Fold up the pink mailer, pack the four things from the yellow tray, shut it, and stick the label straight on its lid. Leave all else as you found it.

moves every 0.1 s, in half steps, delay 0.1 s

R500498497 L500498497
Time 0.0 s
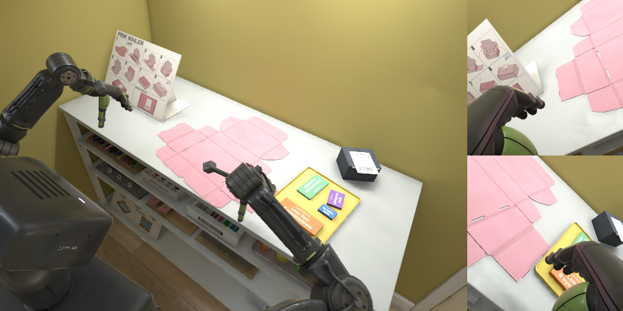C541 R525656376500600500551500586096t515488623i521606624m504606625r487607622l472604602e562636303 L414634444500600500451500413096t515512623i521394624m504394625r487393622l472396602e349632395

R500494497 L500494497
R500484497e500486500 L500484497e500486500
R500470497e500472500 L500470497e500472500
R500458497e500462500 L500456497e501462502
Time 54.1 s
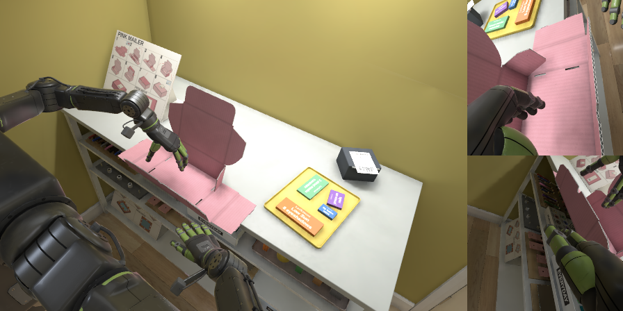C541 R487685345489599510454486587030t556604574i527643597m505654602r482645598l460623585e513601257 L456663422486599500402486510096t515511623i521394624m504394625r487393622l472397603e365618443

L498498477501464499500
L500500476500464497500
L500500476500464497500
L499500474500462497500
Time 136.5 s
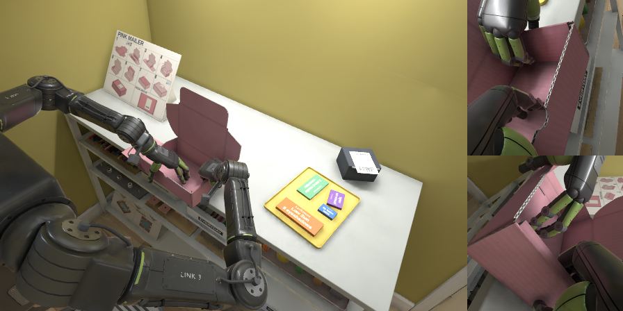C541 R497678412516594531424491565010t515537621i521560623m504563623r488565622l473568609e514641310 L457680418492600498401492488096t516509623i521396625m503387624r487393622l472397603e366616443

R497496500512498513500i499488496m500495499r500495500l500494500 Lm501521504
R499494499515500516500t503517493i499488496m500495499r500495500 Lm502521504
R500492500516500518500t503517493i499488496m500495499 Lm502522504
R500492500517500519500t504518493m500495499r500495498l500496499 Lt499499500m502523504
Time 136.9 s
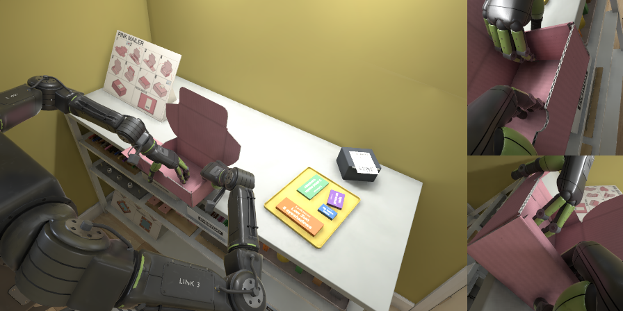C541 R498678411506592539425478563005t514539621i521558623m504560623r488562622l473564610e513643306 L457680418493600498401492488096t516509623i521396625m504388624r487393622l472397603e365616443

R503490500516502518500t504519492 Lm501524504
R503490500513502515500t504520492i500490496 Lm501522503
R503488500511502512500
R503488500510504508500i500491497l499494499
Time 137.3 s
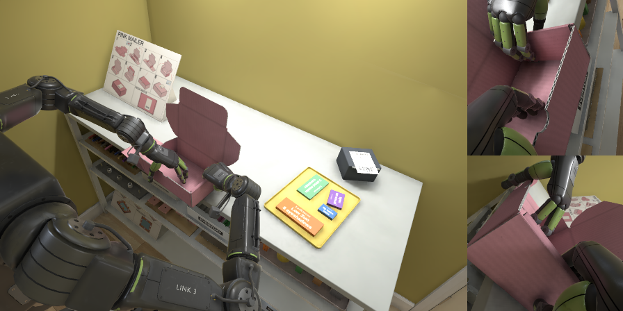C541 R497678411495588547428465560005t514538622i521556623m504559624r487561622l473567610e510646303 L457680418493600498401493488096t515508623i521396625m505396626r487393622l472397603e365616443

R503490500507504505500 Lm500515502
Rl499494499 Lm500514502
Rm500496498 Lm500513502
hold
Lm500512502
Ri499492497 Lm500511503
Lt501500500m500510503
hold
Lm500509502
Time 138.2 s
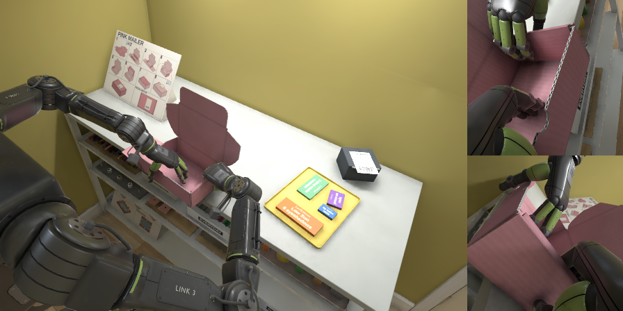C541 R497678411494588548429463560006t514537622i520556624m504559624r487561622l473567610e510647303 L456680418492600498401492489096t516508623i521396625m504397626r487393622l472397603e366616443

Lt499503500m500508502
Rt504521492m500495497l498494499 Lt499504500m500507502
hold
Lm500506502
hold
R501492501504504499500t504517494i500495498m501496498 Lm500506502
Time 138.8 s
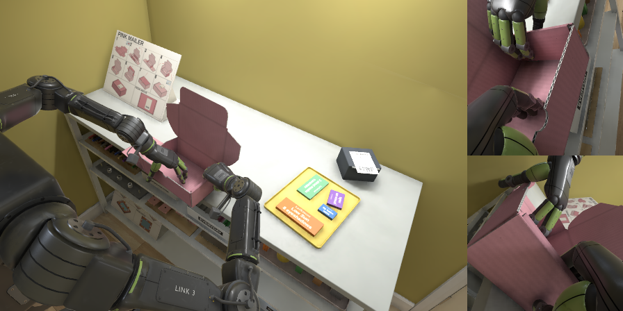C541 R497678411494588548429463560006t514537622i520556624m504559623r487561622l472567609e510647303 L456680418492600498401492489096t515514622i521396625m504396626r487393622l472397603e366616443

R501494501503504492500t503514495i500496498m501497498r501496498l499495499
R499496501504506486500t503511496i500498499
R496498501504506483500t502510497r500497499 Lm500505502
R496500501502506482500t501508498i500498500m500497499 Lt499499500m500504502
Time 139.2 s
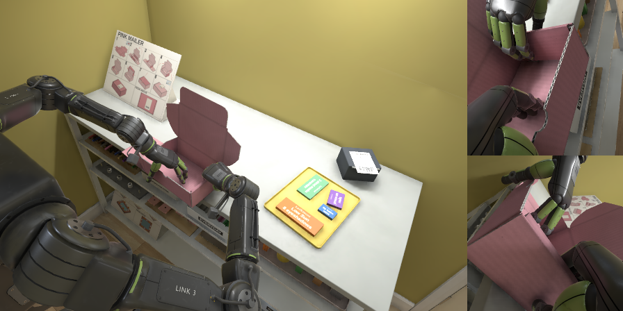C541 R497678412501588548427468561006t515537622i520557624m505559623r488561622l472566609e511646302 L456680418492600498401492489096t515513623i521396625m504396625r487393622l472397603e366616443

R494502500501506480500i500499500r500498499
R494504500501504480500t501509498i500497500m500496499r500497499l501497500 Lt499499500m500503502
R494506500501504480500i500497499
R493510501501504477500r500498499
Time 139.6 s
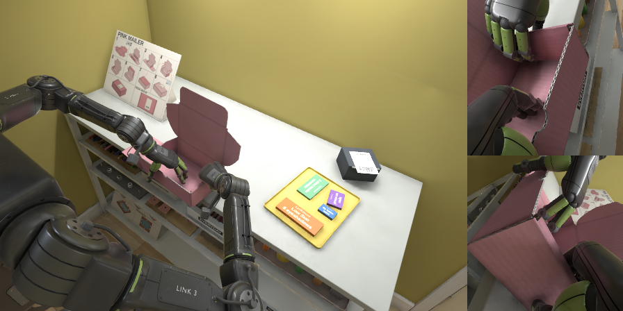C541 R497678412515586548425478563007t516537623i521557624m505559624r488561622l471565609e512645301 L456680418492600498401492489096t515512623i521396625m504396625r487393622l472397603e366616443

R493512501503504473500t500509497i500497499m500495498 Lt501501500m500502502
R492514500507502475500
R494514500508502479500l500499500 Lm501501502
R494512500506502486500
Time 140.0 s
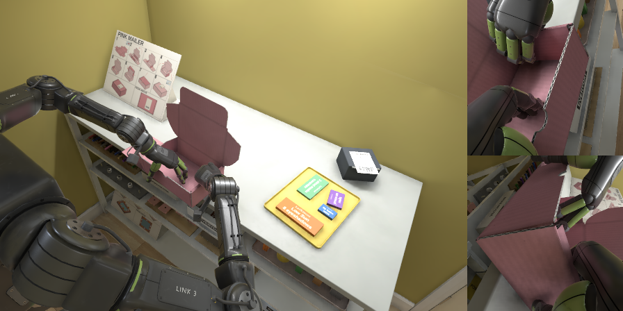C541 R497678412532580550424490564006t515537623i521556624m505558623r487560621l472563609e511646300 L456680418492600498401492489096t515513623i521396625m504396625r487393622l472397603e366616443

R496510501503500494500t502509498
Rl500499500 Lm501500501
hold
Rt503510497
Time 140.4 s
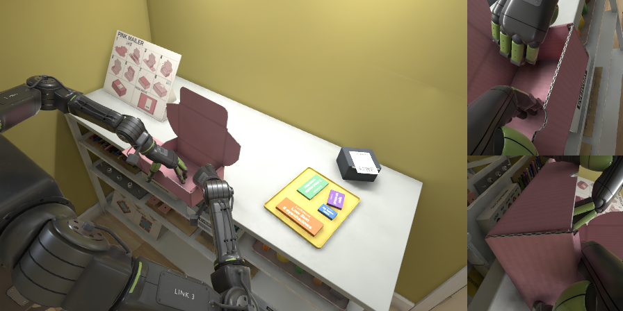C541 R497679412537576553424492564006t514536623i521556624m505557623r487559621l473562609e510647299 L456680418492600498401492488096t515513623i521396625m504395625r487393622l472397603e366616443

R497510500503500497500 Lt499499500
R496514498509500492500l500499500 Lm500500502
R496516498510500491500
R497518497506500492500 Lm500499502
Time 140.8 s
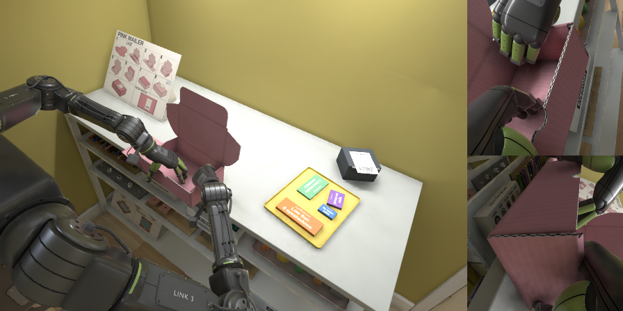C541 R497679412540573556424492565006t515536624i521556624m505557623r487559621l473561609e509648298 L456680418492600498401492488096t515512623i521396625m504395625r487393622l472397603e366616443

Lt500501500
hold
hold
hold
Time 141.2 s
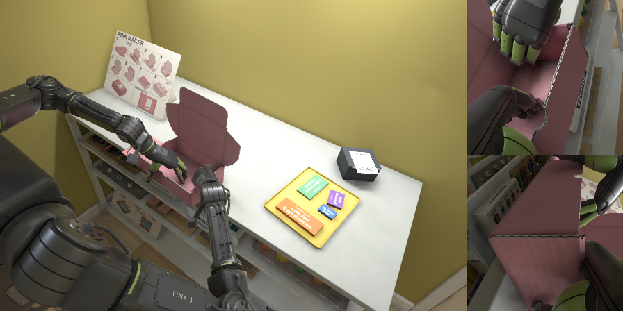C541 R497678412541572556424493565006t515536624i521556624m505557623r487559621l473560609e509648297 L456680418492600498401492488096t514513623i521396625m504394625r487393622l472397603e365616443

R499522499509500492500
R497524497513500488500t501512496m500496498
R497526497512498489500t501514495i500495498m500499500
hold
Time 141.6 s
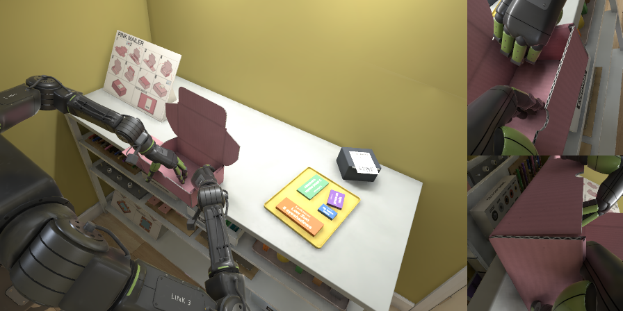C541 R497678412544568559425492565006t515536624i521556624m505557623r487559621l473560609e508649296 L456679417492600498401492488096t515513623i521396625m503394625r487393622l472397603e365616443

R499526499 Lt500499500
Lm502499501
R499524499504498496500
R500518500499498501500 L493520501
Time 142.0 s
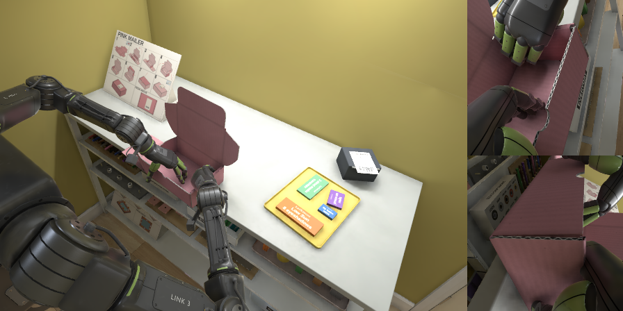C541 R497678412544568559425492565006t515536624i521555624m505557624r487559621l473560609e507650296 L456679418492600498401492488096t515512623i521396625m504394625r487393622l472397603e365616443

R500512500493498507500 L494516500
R500502500491498508500 L494512500m501499502
R500494500490498509500 L494510497
R500494500492496510500t502513496l500499500 L492510494498498510500
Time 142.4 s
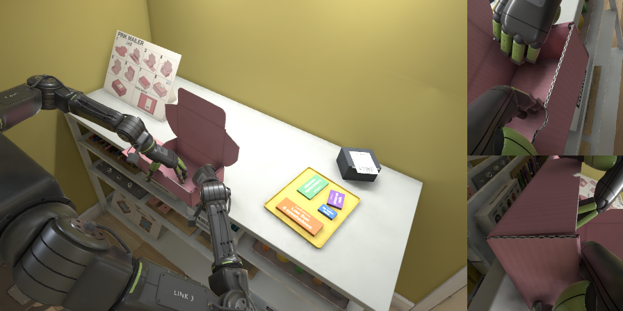C541 R497679412540575553425493566006t514536623i521556624m505558624r487559621l473560609e509648298 L456679418491600497401491488096t515512623i521396625m505394626r487393622l472397603e366616443

R500494500495494507500 L493512490497494508500
R499494499496494504500 L494512487497494508500
R500496500496494504500 L492512485497494508500
R500496500494494505500 L491512484498494507500m501501500
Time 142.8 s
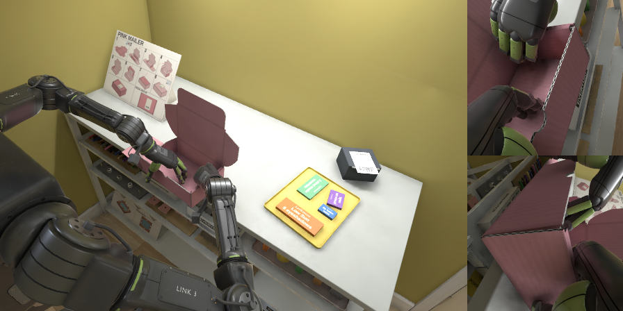C541 R497678411534579551423492564006t515536624i521556624m505558624r487559621l473560609e511645300 L455679417490599497402490484096t515512623i521396625m503392626r487393622l472397603e366616443

R500496500494494505500 L492512483497494506500
Lm503503500
R497496500
Lm504505501
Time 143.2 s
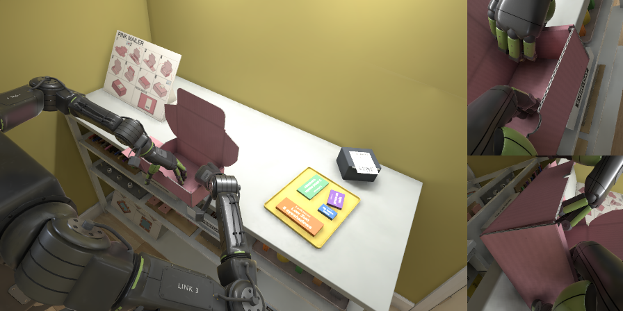C541 R497678411530582549421492561006t515537624i521557624m505558624r487559621l473560609e512644301 L455679415490599496403490480096t515512623i521396625m502390624r487393622l472397603e367617443

Lm504505502
Lm504506502
Lm504506502
Lm504507502
hold
Rt500512496i499493498m500497500 Lm503506502
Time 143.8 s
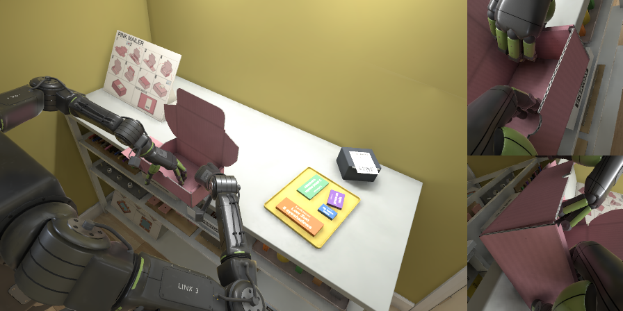C541 R497678411530582549421492561006t515537624i521557624m505558624r487559621l473560609e512644301 L455679415490599496402490480096t515512623i521396625m505392625r487393622l472397603e367617443

Lm502506502
Lm502506502
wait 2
Lm501507502
hold
L492504497
L490492495495502507500
Rt500513496i500492497m500496498l500499500 L480484496491506508500m500507502
L470478497485510508500
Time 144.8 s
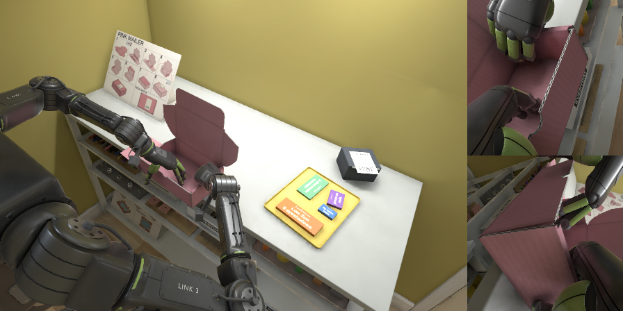C541 R497678412530582550421492561006t515537624i521556625m505557625r487559621l473560609e512644301 L455679415489599495402488481096t515512623i521396625m506396626r487393622l472397603e367616443

L463476495484512506500m499496499
L462480491486512505500m499494498
L468488488489508502500
L478494488m499498499e487492501
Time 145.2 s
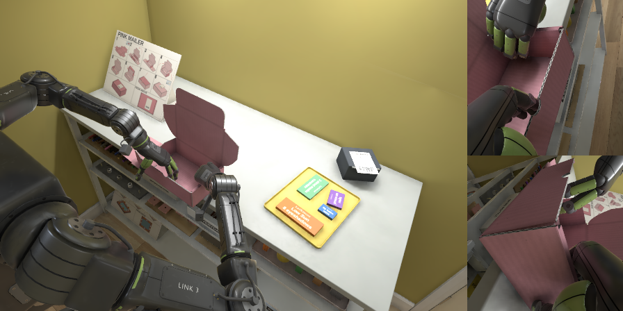C541 R497678412530582549421492561005t515537624i521556625m504557625r487559621l473560609e512644301 L448675413484598486402482491096t515512623i521396625m505396626r487393622l472397603e361613444

L485498484
L487498485
L489500488
L493500493
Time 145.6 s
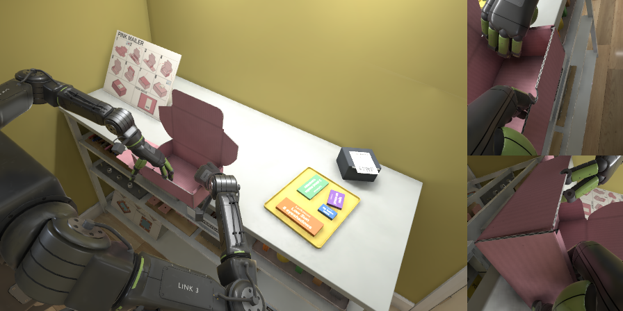C541 R497678412530582549421492561006t514536624i521556624m504557625r487560621l473560610e512644301 L444674411483597484402482492096t515512623i521394624m504394625r487393622l472397603e358612444

hold
hold
hold
Li501499500
hold
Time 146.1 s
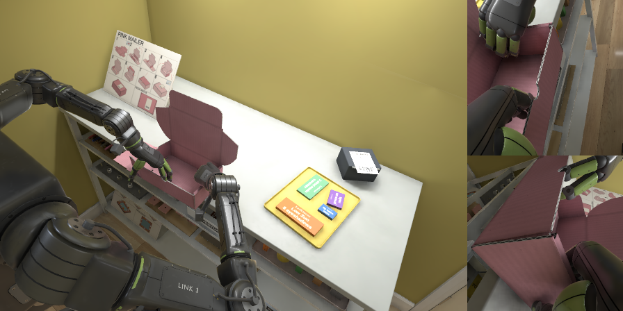C541 R497678412530581549421492561006t514536624i521555624m504557625r487560621l473561610e512644301 L444674410483597484402482492096t515512623i521394624m504394625r487393622l472397603e358612444

Li501500500
hold
hold
Rt502514495i499494498r500500501
hold
hold
Rr500498499 Li500501500
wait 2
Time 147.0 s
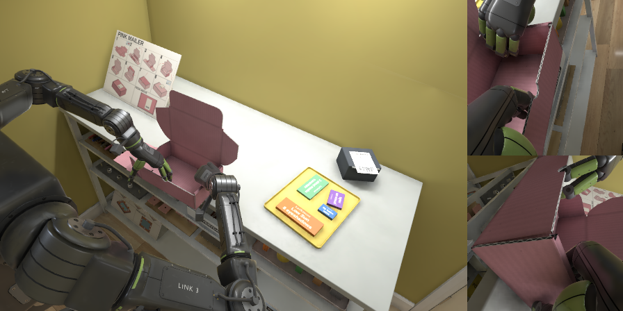C541 R497678412530582549421492561006t514536624i520555625m504557624r487560622l473561610e512644301 L444674410483597484402482492096t515512623i521394624m504394625r487393622l472397603e358612444

L501490501500494500500
Rm500496498 L505480506501484501500i500502501
R499498499499500501500t501507498i500497499m500498499r500499500l500499500 L507472507501484501500i500501501
R499498499497498503500t500499500i500500499m500501500r500501500l500501500 L503470506500492500500i500500501
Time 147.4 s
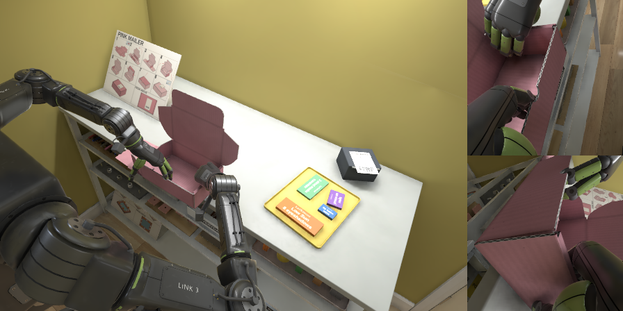C541 R497678412530582549421492561006t514536624i520555625m504557624r487560621l473560610e512644301 L444673411484597483403481487096t515512623i521394624m504394625r487393622l472397603e358611445

R499496499496496504500t500497500i500502500m500503500r500503500l500503500 L501470504i500499500
R499496499494496505500m500502500r500502500 L498472504
R496480496487496506500i500501500r500502500l500502500 L497468506
R493454493477496510500t500499500i500501500m500501500r500502500l500502500 L494462505
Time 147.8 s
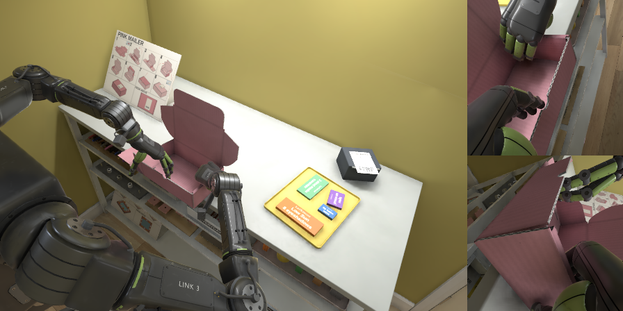C541 R497678412527584547420492560011t514533624i521558625m504560624r487562621l473563610e513643302 L445667412484597483403481483096t515512623i521394624m504394625r487393622l472397603e358609445

R492436491471496513500t500493500i500508500m500507500r500506500l500508500 L488462505506502497500
R492432491468498515500t500496500i500506500m500504500r500502500l500504500 L481468506512506495500t500498501i500503501m500503500r500503500l500501500
R488438495468498515500t501492500i500510501m500508501r500506500l500507500e514460552 L473478506515510492500t500500501i500501500m500501500r500501500l500499500
R486446502472498514500t501498500i500504501m500503501r500502500l500501500e508464554 L467486505516514488500t500497501i500503501m500503500r500503500l499500500
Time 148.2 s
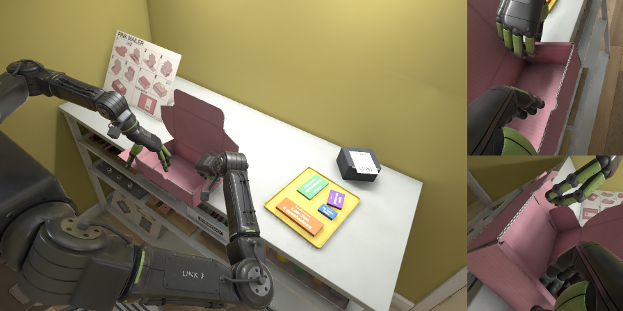C541 R495667409518594531419496559021t514529624i521563625m504564624r487566621l473569610e516636310 L443660413486598487403484485096t515512623i521395624m504395625r487394622l473398603e355605445

R478460512478498512500t501491500i500509500m500509500r500509500l500508500 L463492507513514488500
R471476521484500509500t500497500i500504500m500504500r500504500l500502500 L460498506506514492500t500497501i500503501r500501500l500499499
R466488528487500506500t500490500i500510500m500510500r500510500l500510499 L457500506503512494500t500496501i500503501r500504500l500503502
R466494528487500506500t500497500i500504500m500504500r500504500l500504500 L456500505500512494500t500492502i500505501m500502500r500507500l500505503
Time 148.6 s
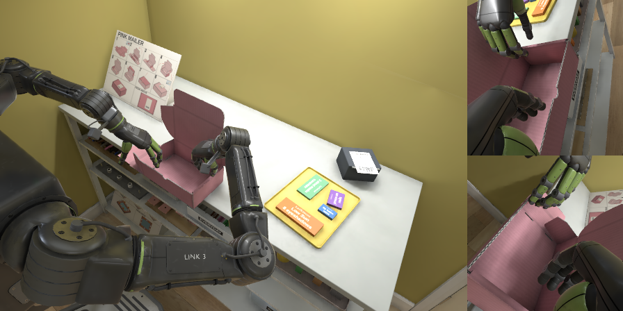C541 R491659411509599514419498559036t515522624i521572625m504572625r487573621l473575610e517631321 L436658415492600497401492493096t515509624i521398625m504397625r487397622l472398603e345604444

R467502527491500505500t500493500i500506500m500507500r500506500l500507500 L445504504499512493500t500496500i500504500m500505500r500504500
R471514521494500503500 L427510506498512491500i500503499m500505500r500504500
R472524517m500503500 L412516507496510490500t500500499i500502499m500505500r500504500l501503501
R474530516 L403518506496510490500t500498499i500504499m500505500r500504500l501503501
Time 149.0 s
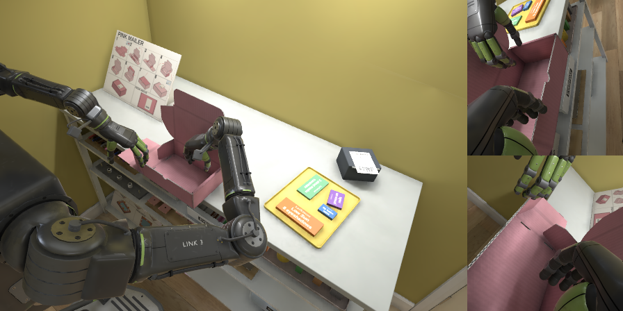C541 R484660417505600507419500559050t515515624i521579625m504580625r487580621l473582610e513631331 L424659417497600497400497502085t515502625i521403626m504402625r488402622l472403606e328605439

R477534513 L401522506496512490500t500496500i500505500m500505500r500504500
R478538512 L403526506496512490500t500496500m500505500l500502501
R482550510 L416538506496512490500t500496500i500503500m500501500r500502500
R488562508 L430556506498512491500t500491500i500505500m500502500
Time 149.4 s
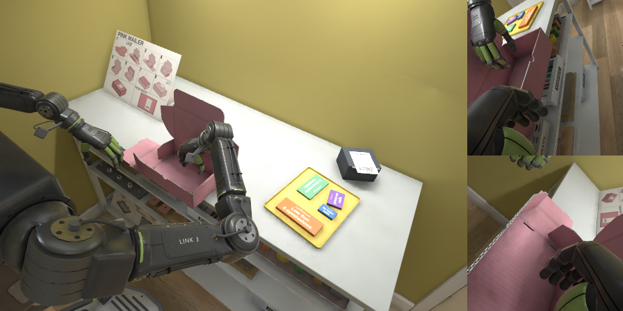C541 R479668420505600507419500559052t515514624i521580625m504581625r487580621l473583610e510634334 L403664418505600494401506510076t515499625i521408625m504408625r488408622l473406607e304602424

R493570504 L450568504499510493500t500498500i500502500
R497564500 L472568501t500502500i500498500m500501500
R499546499 L486550499i500497500
L496520498
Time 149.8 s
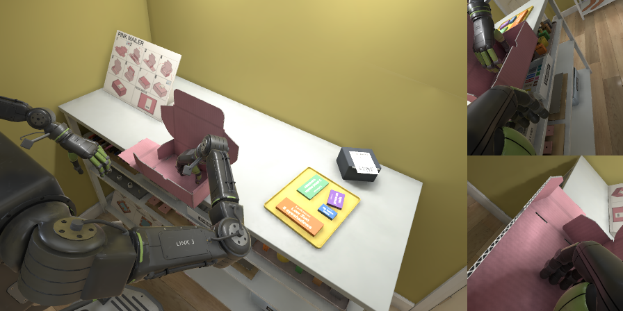C541 R476681422505600507419500559052t515513624i521579625m504581625r487580621l473583610e506640334 L392678420510599492402511516070t515495625i521411625m504410625r488408622l473407608e297602417

Ri500502500 L500502500500502500500
Ri501503500
hold
Rt500502501i500504501
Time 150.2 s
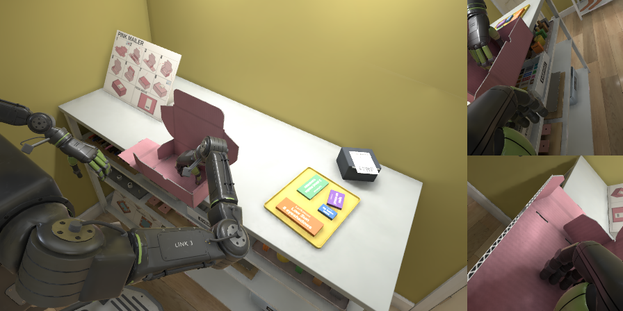C541 R476681422505600508419500559053t515512624i521578625m504581625r487580621l473583610e506640334 L391680419510599492402512517073t515497625i521409625m504409625r488408622l473407608e298602417

R503522494t500502501i500504501
hold
Ri500505501 L508498500
Rt500502500
Ri501506501
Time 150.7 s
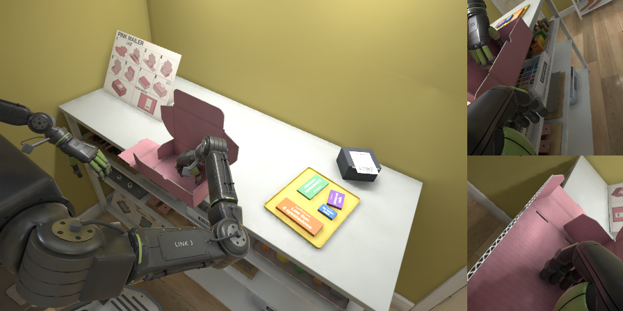C541 R476681422505600507419500559052t515513625i521578625m504581625r487580621l473583610e506640334 L392680419510599492402512517073t515497625i521409625m504409625r488408622l473407608e298602418

hold
hold
Ri500506500 Lt503498500i500498500m500499500
Rt500502500i500507500 Lt529482500i501485497m500491501r500497500
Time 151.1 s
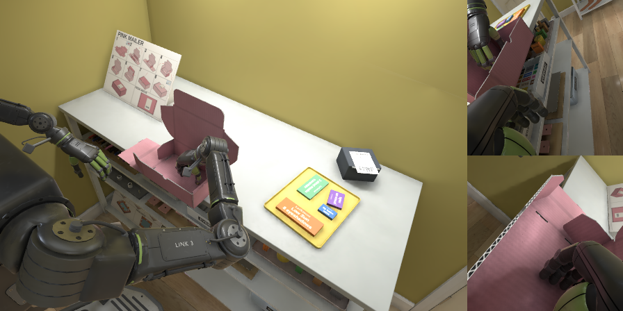C541 R476681422505600508419499559052t515513624i521579625m504581625r487580621l473583610e506640334 L392680419510599492402511517073t515497625i521409625m504409625r488408622l473407608e298602418

Lt552457488i503469490m500474499r499485498l497495498
Lt551434470i505459479m500451487r497464490l493485492
Lt519425456i504469480m500451478r496458482l490476483
Lt490441462i502483486m500473484l491478482
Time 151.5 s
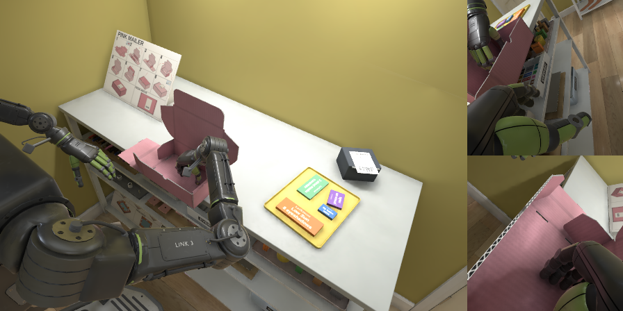C541 R476681422505600508419500559052t515513624i521579625m504581625r487580621l473583610e506640334 L392680419510599492402511517059t575443605i525371610m504368619r486380616l468396603e298602418

Ri500507501 Lt481468480i501492492m500490491l495487488
Lt488489494i501494494m500495494r499492492
Lt493495498r499494493l499498497
Ri501508500 L505508514500502500500l499498497
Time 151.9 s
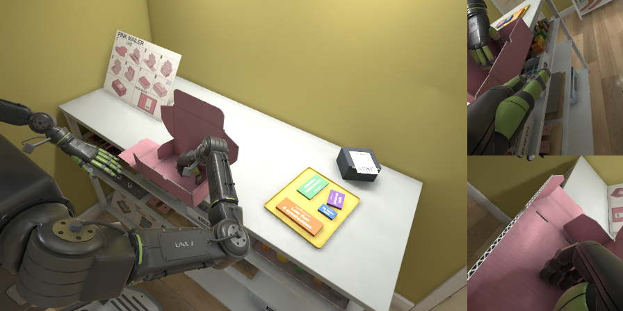C541 R476681422505600508419499559052t515513624i521579625m504581625r487580621l473583610e506640334 L392680419510599492402511517031t560398576i527357598m504348604r483358601l461379587e298602418

L512526543500508500500t497498499
Ri501508500 L521532565500512503500l500499499
Rt500501501 L529518571497512506500e551514548
L538500566495512510500t501500500e557510548
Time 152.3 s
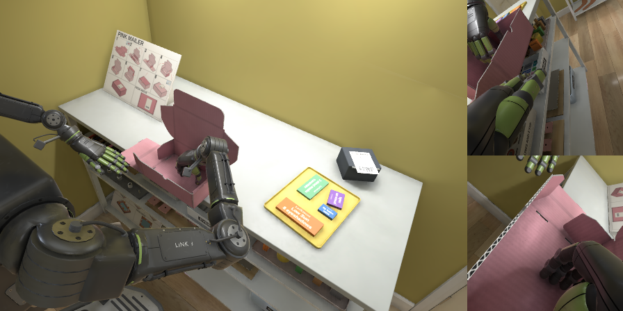C541 R477681422505600508419500559052t515514624i521580625m504581625r487580621l473583610e506640334 L395685429509599491403510523030t556396574i527356597m504347602r483356597l460377585e303605423

Ri500508501 L546490560495514512500
L553490549495518515500t499500500
L560486543496520517500t497499500
Rt500501500i500506500 L566486532496520517500t496499500
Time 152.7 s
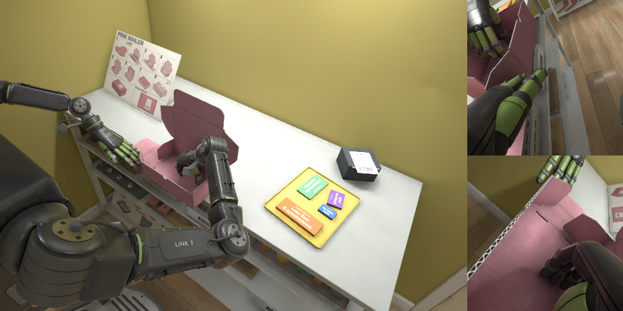C541 R476681422505600508419500559053t515513625i521581626m504581625r487580621l473583610e506640334 L404683441498599486406503534030t557397574i527356597m504347602r484356598l460377585e317608433

L571486519499520517500t499500500
L572490505501520516500m499499500
L570496491502518514500e594496526
Rt500501500i500505500 L555500486501514510500m500500499
